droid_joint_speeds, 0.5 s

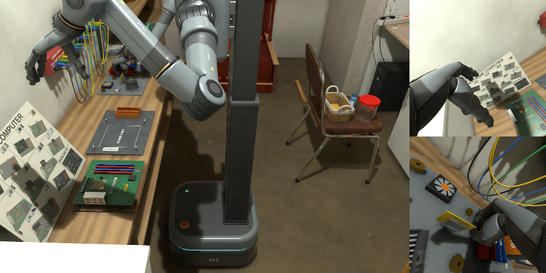R joints 25 76 -78 94 -1 -43 100, 496 -458 24, -1 -26 -97, 95 -29 7, 1, tips 16 33 123, 24 57 125, 6 44 69, -13 41 61. L joints -14 66 49 132 79 -96 20, 407 449 473, 0 0 -100, -100 0 0, 96, tips 17 13 122, 29 -106 123, 6 -107 125, -18 -107 121. Torso joints 762. Base. Camera 34 1249 872, 1 -80 -60, -100 0 0

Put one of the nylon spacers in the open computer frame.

[0.01, 0.05, 0.01, 0.07, 0.03, -0.02, -0.02, 1.00, 0.000, 0.000, 0.000, 0.000, 0.000, 0.000, 0.000, 0.000, 0.000, 0.000, 0.000, 0.000, 0.00, 0.00, 0.00, 0.00, 0.00, 0.00, 0.00, 0.00, 0.000, 0.000, 0.000, 0.000, 0.000, 0.000, 0.000, 0.000, 0.000, 0.000, 0.000, 0.000, 0.000, 0.000, 0.000, 0.000]
